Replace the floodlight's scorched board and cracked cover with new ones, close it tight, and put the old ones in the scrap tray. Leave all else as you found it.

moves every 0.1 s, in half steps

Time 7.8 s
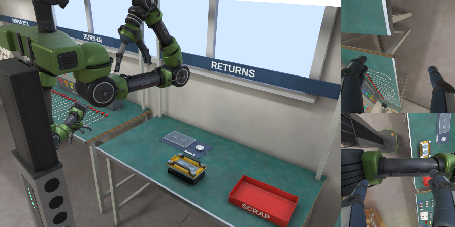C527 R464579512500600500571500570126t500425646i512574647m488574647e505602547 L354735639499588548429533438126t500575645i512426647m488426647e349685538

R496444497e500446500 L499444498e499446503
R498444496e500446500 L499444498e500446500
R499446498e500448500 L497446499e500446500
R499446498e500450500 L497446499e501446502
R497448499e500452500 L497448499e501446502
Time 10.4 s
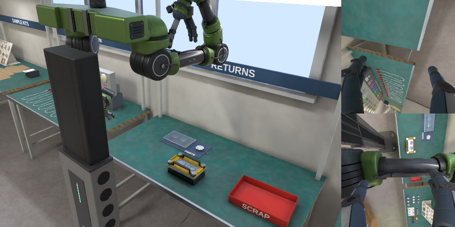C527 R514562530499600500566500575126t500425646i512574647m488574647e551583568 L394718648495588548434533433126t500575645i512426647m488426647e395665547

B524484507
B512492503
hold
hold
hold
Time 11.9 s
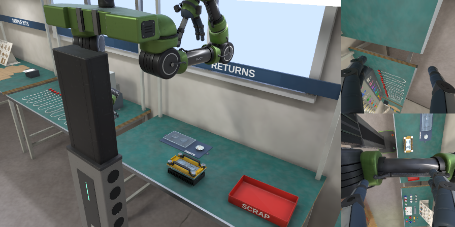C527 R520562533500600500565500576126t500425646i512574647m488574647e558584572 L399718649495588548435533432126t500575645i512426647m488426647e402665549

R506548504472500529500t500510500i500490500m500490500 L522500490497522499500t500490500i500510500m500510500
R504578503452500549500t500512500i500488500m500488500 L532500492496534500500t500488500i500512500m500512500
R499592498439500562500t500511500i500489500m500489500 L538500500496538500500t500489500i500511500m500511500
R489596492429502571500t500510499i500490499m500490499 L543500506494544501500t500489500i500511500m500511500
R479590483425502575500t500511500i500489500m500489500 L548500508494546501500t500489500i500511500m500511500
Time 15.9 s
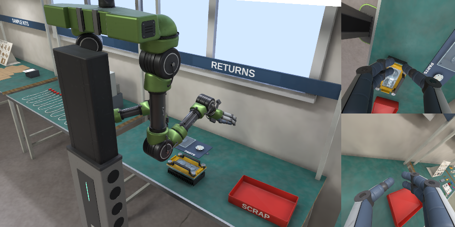C527 R582686581583555510544447427016t500483645i512516647m488516647e487669502 L489720604503600491544507590016t500517646i512484647m488484647e395669575

R441602479545586576500 L523500456507556501500
R438594494549588572500 L531502459507556501500
R432590506549590572500 L542502463506556499500
R425588513547590573500 L548500466506554499500
R415588518542590575500 L550500470506552499500
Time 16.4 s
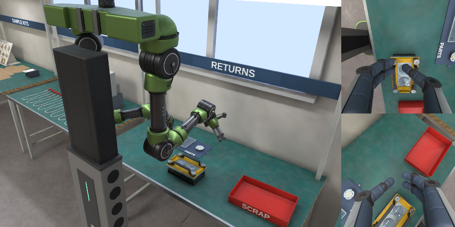C527 R568707579543590493503491400016t500483645i512516647m488516647e487669503 L496721596500600496575503566016t500517646i512484647m488484647e398669577

R417580517533582571500 L546500472506546499500
R428564512523566558500 L537500476505538497500
R446544508515546542500 L529500482504528498500
R464526504507528525500 L516500488502518499500
R478514501505516515500 L508498494500510500500
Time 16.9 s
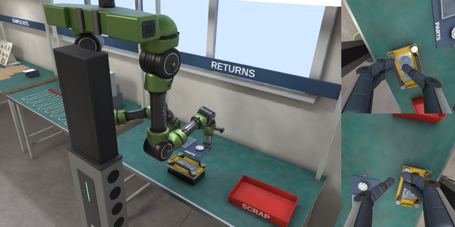C527 R554720582503600499461501408016t500483645i512516647m488516647e487669503 L504721592499600500590501544016t500517646i512484647m488484647e403669577

L503498496499506498500
hold
R497498499500500500500
hold
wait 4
R496498497 L496498497
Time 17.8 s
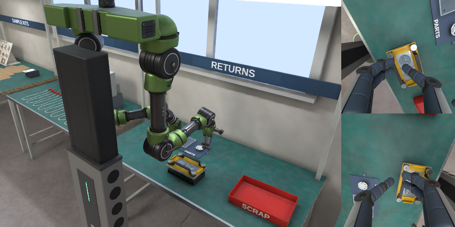C527 R553721582500600500458500409016t500483645i512516647m488516647e487669503 L505721591500600500591500542016t500517646i512484647m488484647e403669577

hold
hold
hold
hold
R491516491 L490518489500502500500
R484538481 L482538480500504500500
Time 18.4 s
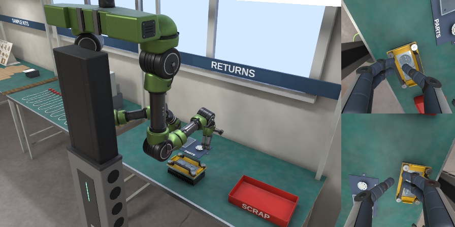C527 R552722582500600500458500409016t500483645i512516647m488516647e486669502 L504722590500600500591500541016t500517646i512484647m488484647e402669577

R477564471 L475564470500506500500
R477578469 L474576468502506499500
R480578476 L479578474
R488566484 L488566484
R495544494 L495546494
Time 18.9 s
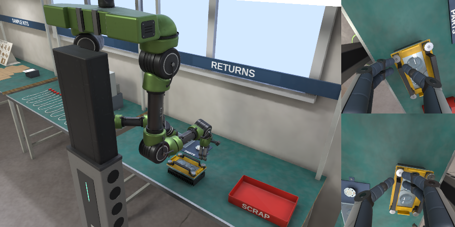C527 R548737577500600500458500409016t500483645i512516647m488516647e483669498 L500737585500600500592500538016t500517646i512484647m488484647e399669578

R496528497 L496528497
hold
L497504499
hold
hold
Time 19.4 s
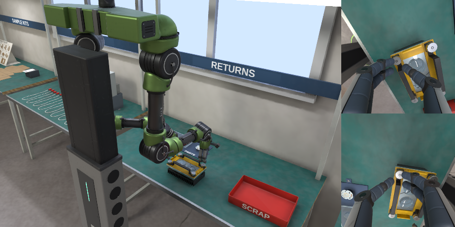C527 R548739577500600500458500409016t500483645i512516647m488516647e483669498 L500739585500600500592500538016t500517646i512484647m488484647e399669578

R497508499t500505500i500494500m500494500 L497508499t500494500i500506500m500506500
R497516499 L497514499
R496518500t500505500i500494500m500494500 L497516499t500494500i500506500m500506500
R497514499t500505500i500494499m500494499 L498512501t500494499i500506499m500506499
R497508499t500505500i500494499m500494499 L498510501t500494500i500506500m500506500
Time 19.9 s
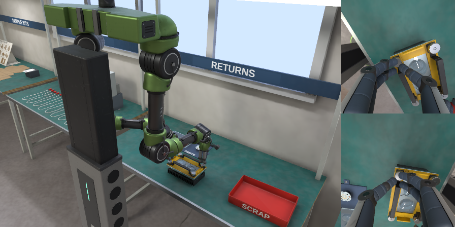C527 R548742577500600500458500409002t500490645i512508647m488508647e483669498 L500742585500600500592500538000t500509645i512492647m488492647e399669578

R497508499t500505500i500495500m500495500 L497508499t500498499i500502499m500502499
R497510499t500501500i500499500m500499500 L497510499t500495498i500504498m500504498
R497514499t500504498i500497499m500497499 L499512498t500491496i500507497m500507497
R499516498t500507497i500494498m500494498 L499516498t500490496i500508497m500508497
R499516498500494500500t500510495i500492496m500492496 L497518499500496500500t500494497i500505498m500505498
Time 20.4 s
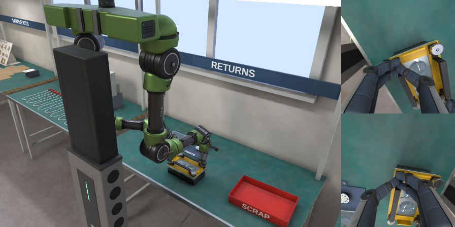C527 R548745577500600500458500409000t500495644i512504646m488504646e483669499 L500744586500600500592500538000t500503644i512496645m488496645e400669578

R497516499500464500500t500509496i500493497m500493497 L497518499500466500500t500500501i500501500m500501500
R497514499500430500500t500502499i500498499m500498499 L497514499500432500500t500500501
R495514498500398500500t500504499i500496499m500497499 L496516500500400500500t500497499i500503499m500504499
R495518498500374500500t500507497i500494498m500495498 L496520502500374500500t500493496i500506497m500507497
R496520497500358500500 L496522502501356502500i500507497
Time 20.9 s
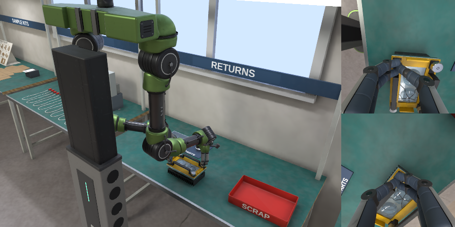C527 R547745577501600500514500401000t500496644i512503645m488502645e487669503 L500745585501600499557500582000t500504643i512496645m488496645e405669578

R496522497499348503500 L496522502501346502500
R497522495499344503500 L494522501501344502500
R497522495499342503500 L496522500501342502500t500495498i500504499m500504499
R499522494498342501500 L496522500498344501500t500498500i500501500m500502500
R499522494499344494500 L494522501493344494500
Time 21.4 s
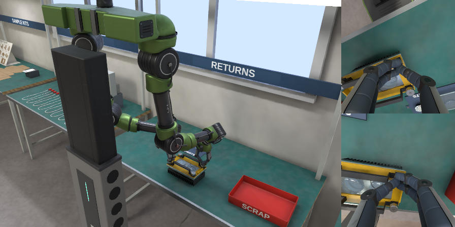C527 R546745577502600501595499468000t500495643i512502645m488502645e499668514 L499745585502600500452501588000t500504643i512498644m488497645e423668576

R498522492502346486500 L491522500491346485500t500496500i500502500m500502500
R498522490508348474500 L490522498486348476500
R499524489510348469500 L490524498485348474500t500495499i500503500m500504499
R502524490504348471500 L494524496484348481500
R506524493495346480500 L500522496482346495500t500494498i500505499m500506498
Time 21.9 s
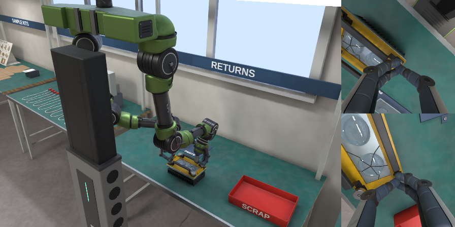C527 R546745575513598514572481567000t500496643i512503645m488502645e498669516 L498745585519598502402519499000t500503643i512497645m488496645e422668578

R510522498481346493500 L505522497483346515500t500496499i500503499m500504498
R512522503470346503500 L510522498480348527500t500499501i500502500m500502500
R513520505465348505500 L511520499481348529500
R511520506467348505500 L510522502482348524500t500497500m500503500
R511522504478346499500 L507522501488346512500i500503499m500504499
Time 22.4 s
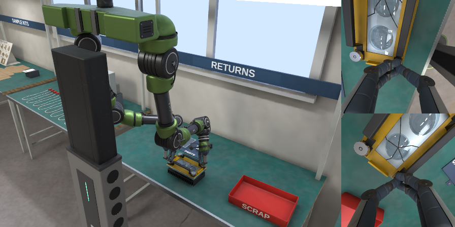C527 R547745575500600504473497596000t500496643i512502645m488502645e499668520 L499745584502600502454502411000t500504643i512497645m488496645e426667582

R510522502488344497500 L505522502494344505500t500495499m500504499
R510522502496344497500 L504522503498342501500
R508522503499342498500 L504522503498342501500t500494498i500504499m500505499
R506522504499342498500 L504522503498342501500t500493497i500505498m500506498
R506520504499346498500 L502520504498346501500
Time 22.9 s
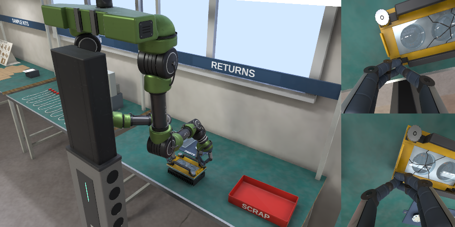C527 R547745575499600500402499519000t500496643i512502645m488502645e491669508 L500745584499600501559501419000t500503643i512497645m488496645e411669579

R504514505499360498500 L500514504499360498500t500495498i500504499m500505499
R503508505501374497500 L500508504499372498500t500498500i500501500m500502500
R503502505501416497500 L500502504499416498500
R502496504502486499500 L499498503499486498500
R502492504502554499500m500495498 L498494501500554500500t500497499i500502499m500503499
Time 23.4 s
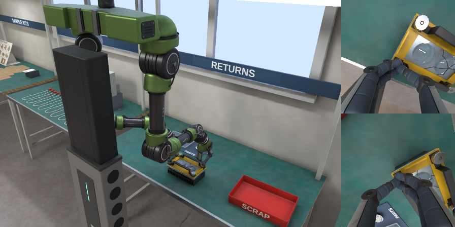C527 R548745576500600499408499460000t500496644i512503646m488503645e486669499 L500745585499600500594500467000t500504644i512496646m488496646e400669577

R501492502502606499500t500507497 L498492501500606500500t500495498i500503499
R501492497502634499500 L499494498500634500500i500504498m500505498
R500496496499648498500 L498496496499648498500t500494497i500505498
R500498496499654498500i500494497 L497498495497654499500t500493497i500506498m500506498
R498498496497656499500 L498498496497656499500i500506497m500506497
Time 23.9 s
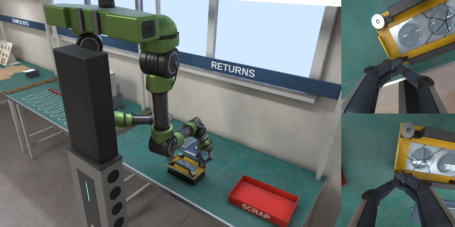C527 R548744576500600501415499552000t500496644i512503646m488503645e492669509 L499744585500600501527501404000t500503644i512497646m488497646e411669579

R496498497500656500500t500506497i500495497 L497498499498656501500
R496498495504654500500t500500501i500499500m500499500 L496498500501656497500t500493496i500506497m500506497
R495500494515652499500i500500501m500500501 L493498499504654494500t500496499i500503499m500503499
R492500493525650497500t500499500i500501500 L490500498511652486500t500500501i500500501m500501500
R491500491533650495500t500501499i500499499 L488500497517650474500t500501500m500500501
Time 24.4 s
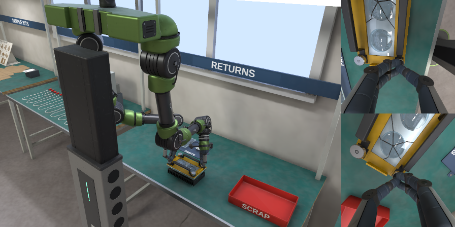C527 R547744576505599509507491599000t500495645i512504646m488504647e498668518 L499744585507600502426507433000t500504645i512496646m488496646e425667581

R489500492529652500500i500498499m500498499 L488502497519650475500i500501500m500501500
R492498497520654506500t500502500m500498499 L491500500518652483500
R496498502506652517500 L499498503516652501500t500498500i500502499m500502499
R502500508495650527500 L503500505514652520500
R504500509489650532500 L508500503514650529500
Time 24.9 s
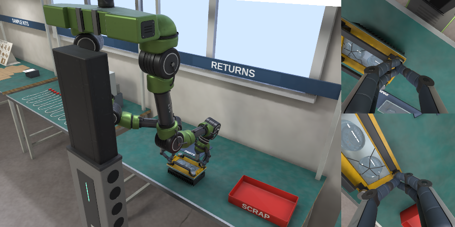C527 R547744576510599508591488539000t500495645i512504646m488503646e499668516 L498744586513599499407513534000t500504645i512496646m488496646e423668578

R503500507489650529500 L507500501512650530500
R502498504492652521500 L504498500510650522500i500501500
R497498499497654512500t500501500 L500498500508652512500m500501500
R495496498500654504500 L496498500504654505500t500499500
R496496500503656501500 L496498500502656499500
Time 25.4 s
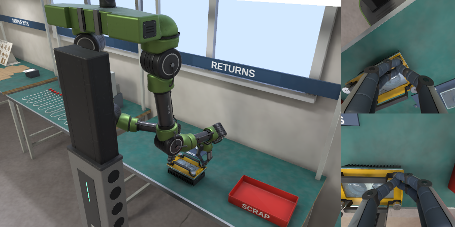C527 R547744576500600499577499437000t500495645i512504646m488503646e498669513 L500744585499600499486501599000t500504645i512496647m488496647e420668576

R496498502502656499500m500499500 L496498502502656499500
R499500503502654499500i500499500 L500500500501654497500
R501500502502620499500 L503500501501620497500t500500499
R501498502504570498500 L502498499500572496500
Rm500499499 L500498500
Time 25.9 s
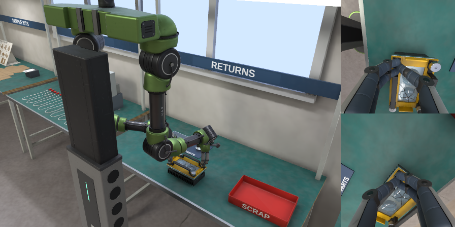C527 R548744577499600500503500400000t500495645i512504647m488504647e486669503 L500744586500600500566500575000t500505645i512496647m488496647e405669578

R499498498501508497500 L499500498499508498500t500498500m500502499
R497500499 L497500499i500502499
R497500499
Lt500499500i500501500m500501500
hold
R499502498500524500500 L499504498500524500500
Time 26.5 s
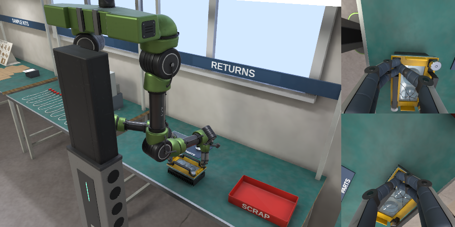C527 R547744577500600500501500400000t500495645i512504647m488504647e486669502 L500744586500600500567500574000t500505646i512496647m488496647e404669578

R499508498500558500500 L498508496500560500500t500500499i500500499m500500499
R499512498500582500500 L498512496500582500500t500500499
R497512499500540500500 L497512499499540498500m500501500
R497514499500476500500t500504498i500495498m500495498 L498514501499474498500t500494498i500505498m500505498
R496518500498416501500 L496518502500414500500
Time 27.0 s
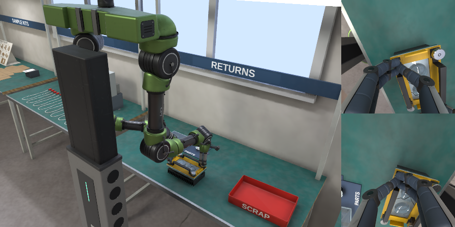C527 R548745577500600500474500404000t500496645i512504646m488504646e484669500 L500745585500600500585500553000t500505645i512496646m488496646e401669578

R495520498498378501500t500503499i500497499m500497499 L496520502501378502500
R495520498498356501500t500506498i500494498m500495498 L496520502501358502500
R496520497501346502500i500495498 L495520503501346502500i500505499
R496520497499342503500t500507497 L494520501501342502500
R497520495499340503500 L496520500501340502500
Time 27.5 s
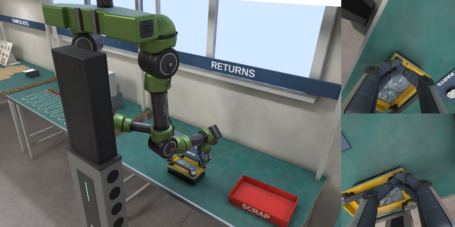C527 R547745577502600500563499423000t500496644i512503646m488503646e494669509 L499745586501600499506500600000t500504644i512497646m488497646e415669577

R497520495498342501500t500509496i500493497m500493497 L496520500498342501500i500504499
R499520494500344496500t500507497i500493498m500494498 L493520499495344494500m500504499
R498520492503346488500t500504499i500496499m500497499 L493520499491346485500
R498520490509346476500 L490522498488348475500
R497522488511348471500t500505499 L490522498485348474500
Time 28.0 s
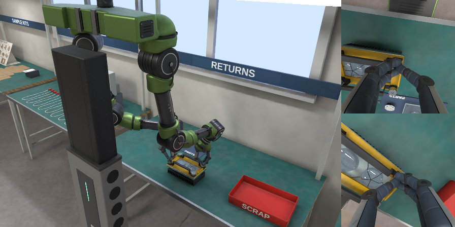C527 R546745576507600505597492521000t500496644i512502646m488502645e501668517 L498745585510600499414509551000t500504644i512497646m488497646e425667577

R499522489505346473500t500506498i500496498m500497499 L494522496484346481500t500496499i500503499m500503499
R506522493496346482500t500506498i500495498m500496499 L500522496482344495500t500496499m500504498
R510520498480344494500t500507498m500495498 L507520497483346515500
R512518501469346504500i500493498m500494498 L510520498481348529500t500494498i500506498m500506498
R511518504463348506500t500508497i500493497m500493497 L512520501481348531500t500493497i500507497m500507497
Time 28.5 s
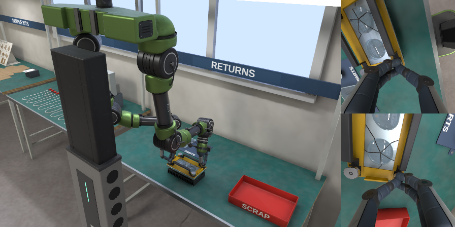C527 R546745575508599513526486596000t500497644i512503646m488503646e498668518 L498745584512599503416512448000t500503644i512497646m488496646e424668580

R511520504468348506500i500492497 L510520502484346523500
R510520502477346502500 L507520501489344514500
R509518500487344500500 L504518500494342505500
R506518499495342498500 L504518500496342502500t500491497i500506498m500508498
R507518501497342499500 L503518501498342501500t500495499i500503499m500505499
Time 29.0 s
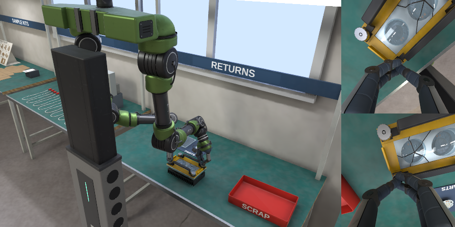C527 R547745576499600501427499568000t500498643i512503645m488502645e495669515 L499745584501600501507501400000t500503644i512498645m488497645e418669581

R507518501499342498500 L504520503498342501500i500503500m500504500
R507518501499346498500 L502518504498346501500t500496499i500502499m500504499
R505512502499360498500 L502514504498358501500i500503499
R504508505499372498500 L502510504500372500500
R506502504501416497500 L502504504499416498500t500494498i500504499m500505499
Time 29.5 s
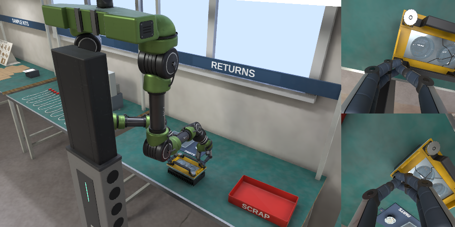C527 R547745576499600499404499471000t500498644i512503645m488502645e487669501 L500745585499600500590501456000t500503644i512498646m488497646e402669577

R505498502502486499500 L501500502499488498500i500504498m500505498
R503494501502554499500 L498494501499554498500t500495498i500504498m500505498
R500492500500604500500t500506498i500494498m500495498 L498494501500604500500t500497499i500503499m500503499
R499494498499632498500t500505498i500495498 L499494498500632500500
R501496497499648498500t500504498i500496498m500496498 L498496496499648498500
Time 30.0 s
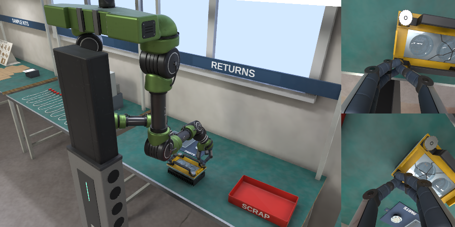C527 R548744576499600500400499500000t500497644i512503646m488503646e488669503 L500744585499600501573501432000t500503645i512497646m488497646e405670577

R500498496499656498500t500503499i500497499m500497499 L497498495497656499500t500498499i500502499m500503499
R498498496499656498500 L496498497497656499500m500502499
R496498497500656500500 L496498497498656501500
R496498495504654500500t500499500i500499500m500499500 L496498500502656499500m500503499
R495500494515654499500m500500499 L493498499506654495500t500497499i500503499
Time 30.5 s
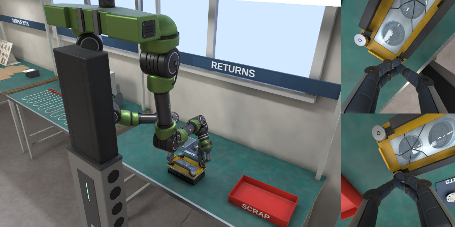C527 R548744576501600502455499589000t500497645i512504647m488503647e497669518 L499744585502600501472501404000t500504645i512497646m488496647e421668581

R491500491525652497500t500499500i500500499m500501500 L490500498513652485500t500499500i500501500m500501500
R491500491533650495500m500500499 L488500497517650474500t500501500
R489500492529650500500t500501500i500499500m500499500 L488500497519650475500i500500499
R492498497520652506500t500501499i500498499 L489500501518652483500i500500499m500500499
R496498502508652516500 L497500504516652501500t500499500i500501500m500501500
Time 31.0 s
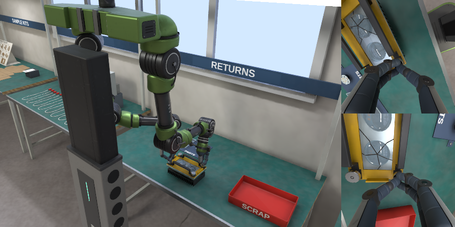C527 R546744575512598515557481580000t500496645i512504647m488504646e497669515 L498744585518598502404518480000t500505645i512496646m488496647e421668579

R502498508495652527500 L504500505514652520500t500498500i500501500m500501499
R504500509489650532500m500499499 L509498505514650529500m500502499
R503500507488650530500 L508498503513650532500t500499500m500501500
R502498504492652521500t500502500 L504498500510650522500t500500499
R497498499499654512500 L499498498508652512500t500501500i500500499
